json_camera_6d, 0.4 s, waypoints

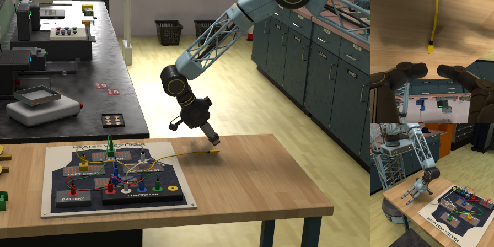R 95 53 2038, 47 69 55, -35 -43 83, 15, tips 0 -20 158, 30 125 157, 0 18 160, -30 124 158. Base. Camera 1701, 4 -93 -36
{"arm": {"position": [0.095, 0.053, 2.038], "rotation": [-0.811, 0.583, -0.036, -0.345, -0.429, 0.835], "gripper": 0.015, "thumb": [0.000, -0.020, 0.158], "index": [0.030, 0.125, 0.157], "middle": [0.000, 0.018, 0.160], "ring": [-0.030, 0.124, 0.158]}, "base": [0.000, 0.000, 0.000]}

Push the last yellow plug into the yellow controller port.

{"arm": {"position": [0.094, 0.071, 2.046], "rotation": [-0.822, 0.570, -0.001, -0.301, -0.433, 0.850], "gripper": 0.015, "thumb": [0.000, -0.021, 0.158], "index": [0.030, 0.125, 0.157], "middle": [0.000, 0.018, 0.160], "ring": [-0.030, 0.126, 0.156]}, "base": [0.000, 0.000, 0.000]}
